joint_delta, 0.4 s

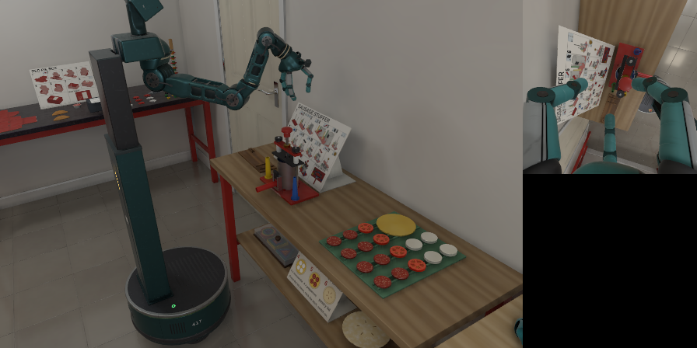R joints 46 72 85 22 -109 167, 513 -375 431, 16 -8 -98, -94 28 -18, 75, tips 0 -46 152, 39 23 153, -40 23 152. Torso joints 655. Base. Camera -345 -1714 906, 40 79 -46, 88 -48 -5

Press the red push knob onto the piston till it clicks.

R502508495505505501501t500500500i500500500m500501500 B500500500
